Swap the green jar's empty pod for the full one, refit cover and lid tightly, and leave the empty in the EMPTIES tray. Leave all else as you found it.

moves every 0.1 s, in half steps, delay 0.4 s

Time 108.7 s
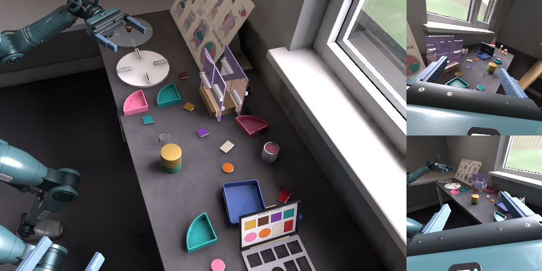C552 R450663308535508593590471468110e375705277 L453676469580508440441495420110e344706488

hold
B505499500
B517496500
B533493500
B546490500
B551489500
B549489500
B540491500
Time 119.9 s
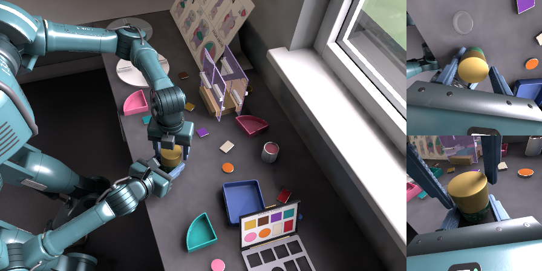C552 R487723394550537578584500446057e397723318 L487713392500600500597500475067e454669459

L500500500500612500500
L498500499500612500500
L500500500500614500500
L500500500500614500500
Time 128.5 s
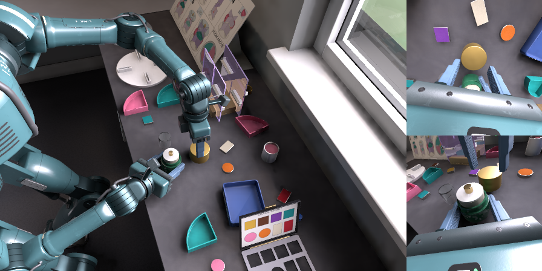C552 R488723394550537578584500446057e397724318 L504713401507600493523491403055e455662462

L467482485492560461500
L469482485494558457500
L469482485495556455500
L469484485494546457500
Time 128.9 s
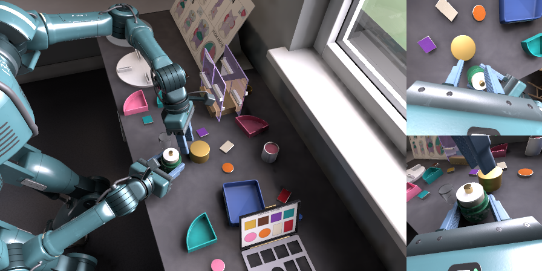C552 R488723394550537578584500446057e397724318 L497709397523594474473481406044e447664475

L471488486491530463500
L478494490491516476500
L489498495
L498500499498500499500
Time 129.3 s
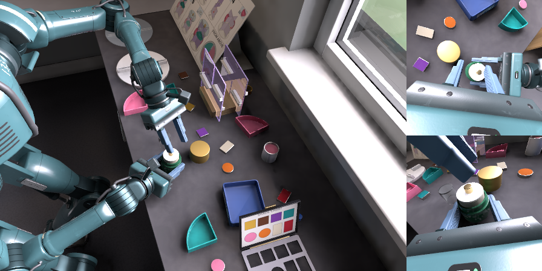C552 R488723394550537578584500446057e397724318 L490705394537582458432493427044e439665484

L500500500
hold
L504508497500500500479
L507524490e506508492
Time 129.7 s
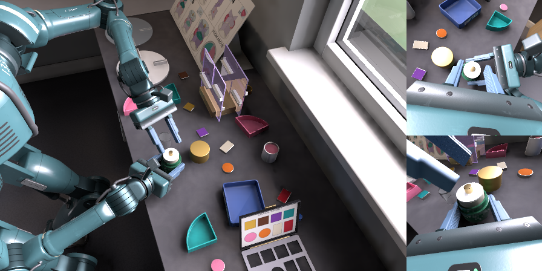C552 R488723394550537578584500446057e397724318 L487703392544574450425500434044e434667489

L507534490e507510490
L504532495
L501522498
L500510500
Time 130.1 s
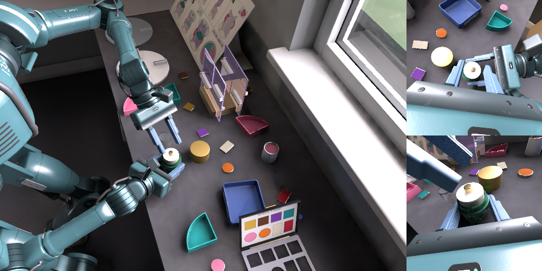C552 R487723394550537578584500446057e397724318 L487705392544574450425500434038e434667489

hold
hold
L500502500500500500477
hold
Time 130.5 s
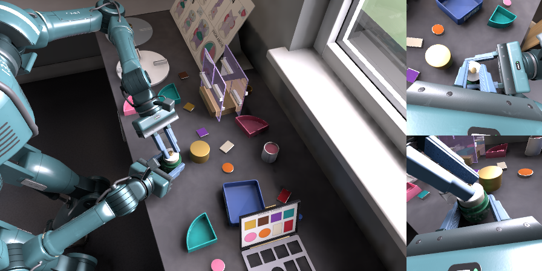C552 R487723394550537578584500446057e397724318 L488710391544574450425500434023e434669488

hold
hold
hold
hold
hold
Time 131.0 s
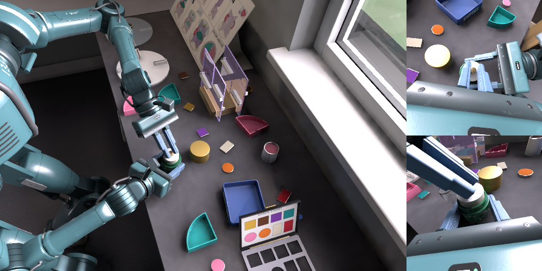C552 R487723394550537578584500446057e397724318 L488710391544574449425500434013e434669488

hold
L499482502
L496466505
L482464514
L464478529
L446492545
L431504556
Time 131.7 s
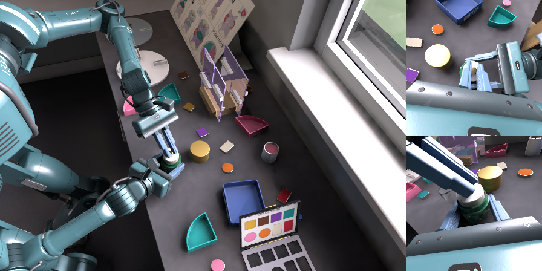C552 R487723394550537578584500446057e397724318 L488709391544574450425500434012e434669488

L428512559
L432518554
L447534541
L465550528
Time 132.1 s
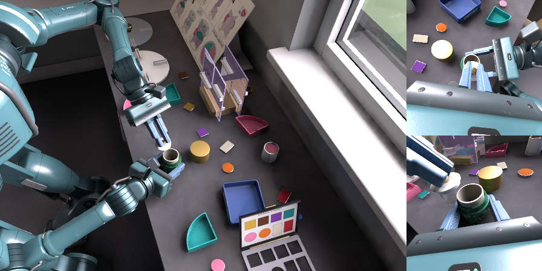C552 R488723394550537578584500446057e397724318 L481704397545574450425500434012e428666494

L485560513
L496564505e499512497
L500550500e504512495
L502530501
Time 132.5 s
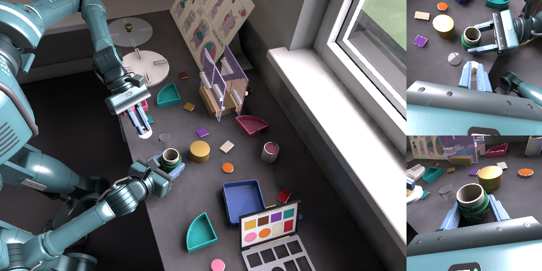C552 R487723394550537578584500446057e397724318 L467708408545574450425500434012e411662504

L500514500
hold
L500500500
L500500500
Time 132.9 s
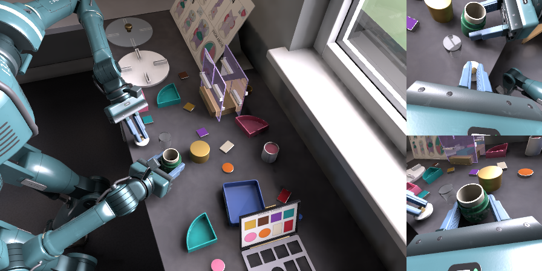C552 R488723394550537578584500446057e397724318 L465720409544574449425500434012e409664504

L500500500500500500510
L500500500500500500509
hold
hold
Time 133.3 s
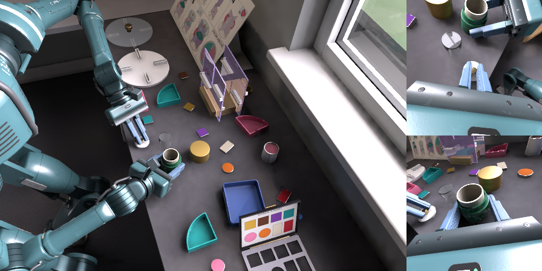C552 R488723394550537578584500446057e397723318 L465722409544574450425500434012e409665504

L500494500
L503468499
L507440494500500500535
L525438479498500499500
L547452462497500496500
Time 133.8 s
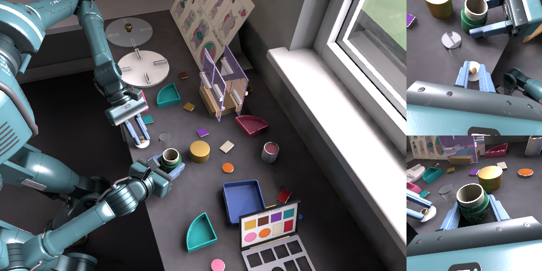C552 R488723394550537578584500446057e397723318 L465722409544574450425500434021e409665504

L564466449495500496500
L572474441494500495500
L572480441494500495500e571518452
L564486449495500496500e561512456
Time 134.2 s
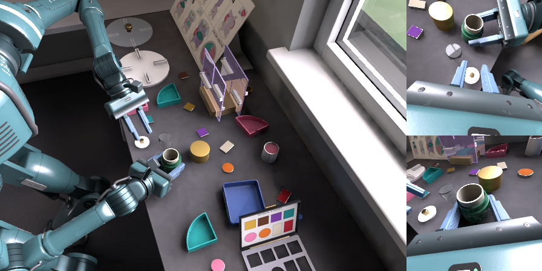C552 R487723394550537578584500446057e397723318 L467712408545574449425500434035e411663503

L537492469497500496500e535504472
L511498490e509504491
L502500501
hold
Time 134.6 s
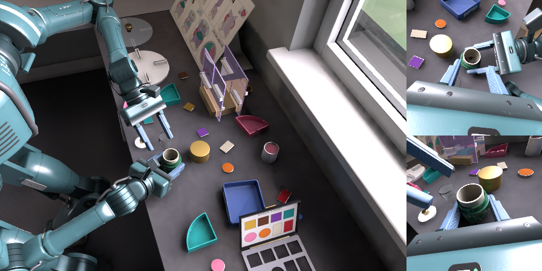C552 R487723394550537578584500447057e397724318 L482706396547570446425500434056e426667495

L500504500
L504518497
L510532494
L507534494
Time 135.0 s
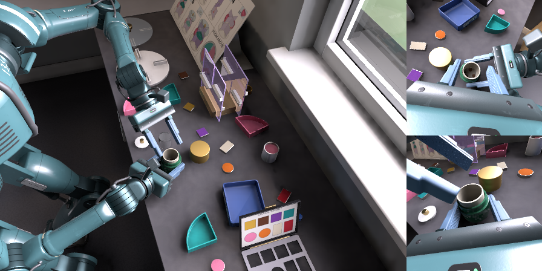C552 R488723394550537578584500446057e397724318 L486706392548569446425500434056e431668491

L503526499
L498514499
L500504500
hold
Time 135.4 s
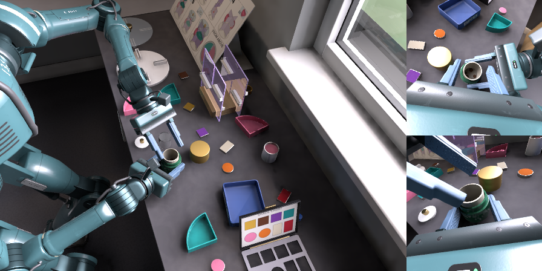C552 R487723394550537578584500446057e397724318 L488709391548569445425500434056e431670490

L500500500500500500484
L500500500
hold
hold
hold
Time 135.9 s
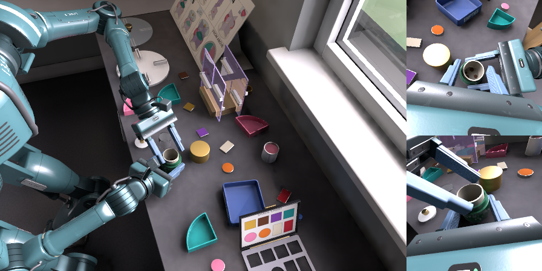C552 R487723394550537578584500446057e397724318 L488713391548569445425500434056e431672490

hold
L500500500500500500496
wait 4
L500474500
L500448500
L502436501
L509442500e513470500
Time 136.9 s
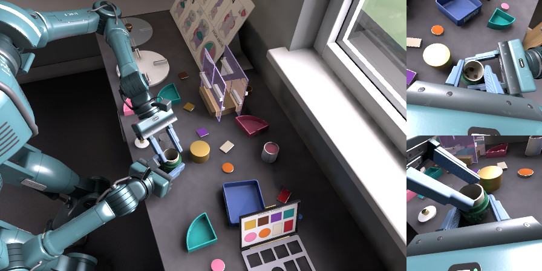C552 R487723394550537578584500446057e397724318 L488713391548569445425500434043e431672490

L522450500500498500500e519472493
L539460496500496500500e524478487
L562474496500494500500
L579484493500492500500
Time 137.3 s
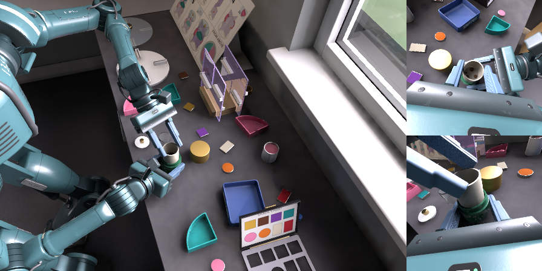C552 R488723394550537578584500446057e397724318 L488704391548569445425500434043e432669490

L588494491500490500500
L593498486500490500500
L592498475498490499500
L584498462498490499500
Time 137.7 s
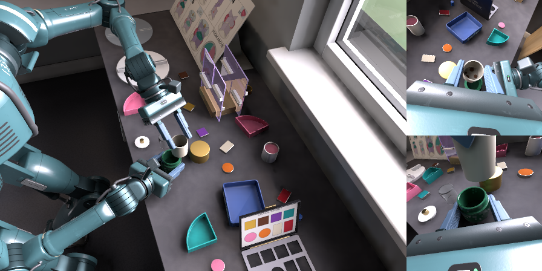C552 R487723394550537578584500446057e397724318 L496695391549569447426500432043e437664487

L576500447501490498500
L568500437501490498500
L560500424500490500500e542490411
L556500420500490500500
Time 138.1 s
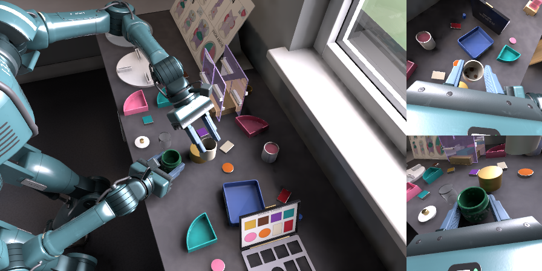C552 R487723394550537578584500447057e397724318 L515695387552569450431500427043e445664477

L548506427501492498500
L537522440499494497500
L522538464499496497500
L508548484
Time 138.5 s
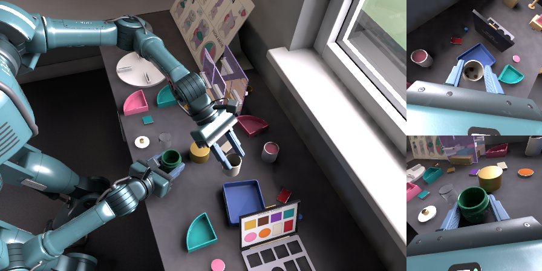C552 R488723394550537578584500446057e397724318 L530695374555569454436499423043e455664460

L502536496
L500514500
hold
hold
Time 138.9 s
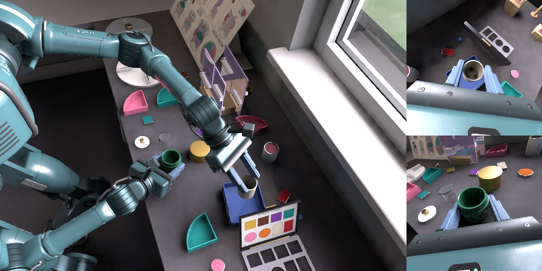C552 R488723394550537578584500446057e397723318 L538699362558569457440500420043e459664445

hold
L500520500
L500538500
L500542500
L500532500
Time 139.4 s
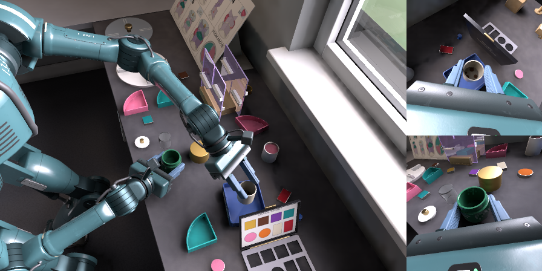C552 R488723394550537578584500446057e397723318 L539703362558569457440500420043e459666444

L500524500
L500518500500500500513
hold
hold
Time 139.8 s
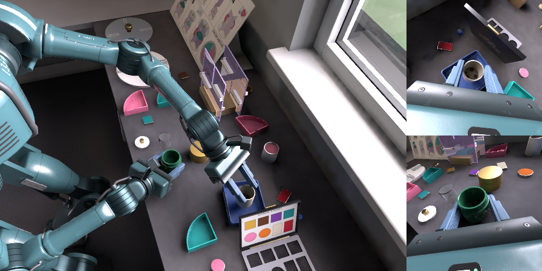C552 R487723394550537578584500446057e397723318 L539709362558569457440500420043e458669443

hold
hold
hold
L507478512500496500500
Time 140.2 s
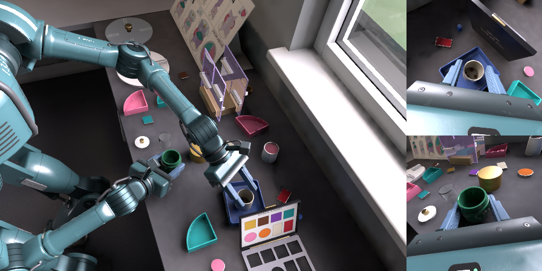C552 R487723394550537578584500446057e397723318 L539713362558569457440500420055e458671443

L515458529500490500500
L530464558500484500503
L539484581500478500500
L544496594500474500500
L544494594500474500500
